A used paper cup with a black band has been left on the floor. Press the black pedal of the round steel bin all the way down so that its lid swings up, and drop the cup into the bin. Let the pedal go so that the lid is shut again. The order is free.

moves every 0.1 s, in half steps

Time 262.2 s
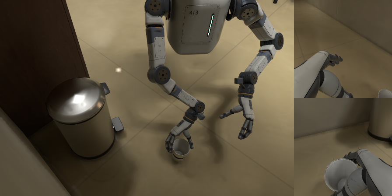C550 R535740370510575434401500484096t515491624i521602625m504605625r488606622l473603603e508663419 L586701377442575468453500588096t515512623i521394624m504394625r487393622l472396602e645657467

hold
hold
hold
R498490520i500502499
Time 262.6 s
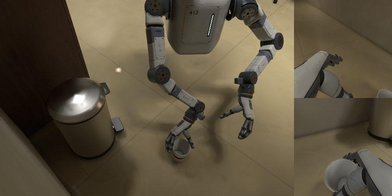C550 R535740370510575434401500484096t516487623i521604625m504606625r488606622l473601604e508663419 L586701377442575468453500588096t515512623i521394624m504394625r487393622l472396602e645657467

R493478540
R490464554
R489452560i500503499
R490444559
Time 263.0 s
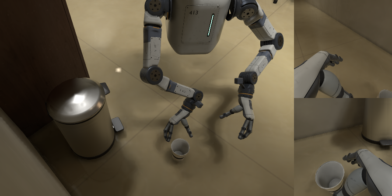C550 R533731382511575435401500484096t516488623i521603625m504606625r488606622l472601604e500662418 L586701377442575468453500588096t515512623i521394624m504394625r487393622l472396602e645657467

R488446553499502497500
R486472529495508485500
R481502505491514472500
R477514496489518464500
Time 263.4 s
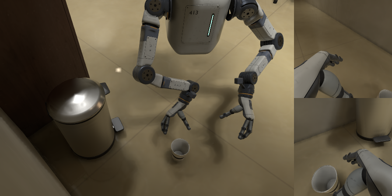C550 R530727387516570430401514491096t516488623i521604625m504606625r488606622l472601604e492661418 L586701377442575468453500588096t515512623i521394624m504394625r487393622l472396602e645657467

R473514494487520458500
R471514495487524454500
R470514497487526454500
R468514500489528455500
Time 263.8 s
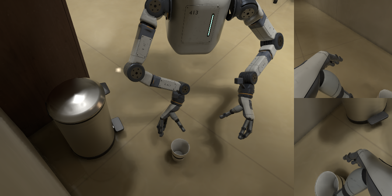C550 R523729386524555420412546505096t516488623i521604625m504606625r488606622l472601604e481661423 L586701377442575468453500588096t515512623i521394624m504394625r487393622l472396602e645657467

R467512502490528453500
R464510503490530453500
R464508507491532456500
R463508509493534457500
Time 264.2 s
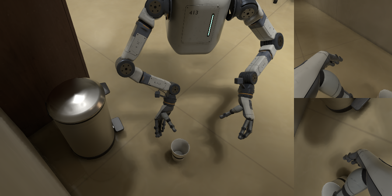C550 R515731386520540411436575519096t516488623i521604625m504606625r488606622l472601604e471659429 L586701377442575468453500588096t515512623i521394624m504394625r487393622l472396602e645657467

R464508511493536457500
R464506514493536457500
R463506516493538457500
R462504518494538458500
